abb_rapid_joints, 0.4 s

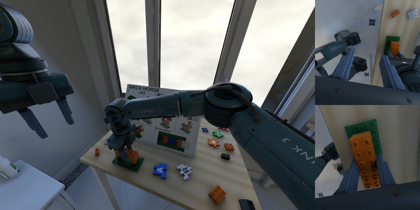R joints 104 -13 -106 71 -71 76 8, 410 148 60, 1 1 -100, 96 -29 1, 31. L joints 122 64 -82 118 122 -114 -53, 318 269 274, 0 0 -100, 90 -43 0, 46. Torso joints 231. Base. Camera 120 4 446, 88 4 -48, 4 -100 0
T_ROB_R: MoveAbsJ [103.6,-13.1,-106.0,71.4,-71.3,76.1,7.5], vmax, fine, tool0;
T_ROB_R: g_MoveTo 30.7;
T_ROB_L: MoveAbsJ [121.9,64.1,-82.0,118.3,122.2,-114.4,-53.2], vmax, fine, tool0;
T_ROB_L: g_MoveTo 46.4;
Set_torso [230.9];
Set_base [0.0,0.0,0.0];

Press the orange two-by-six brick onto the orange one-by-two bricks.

T_ROB_R: MoveAbsJ [103.6,-13.1,-106.1,71.5,-71.4,76.1,7.6], vmax, fine, tool0;
T_ROB_R: g_MoveTo 45.7;
T_ROB_L: MoveAbsJ [121.9,64.1,-82.0,118.4,122.1,-114.3,-53.2], vmax, fine, tool0;
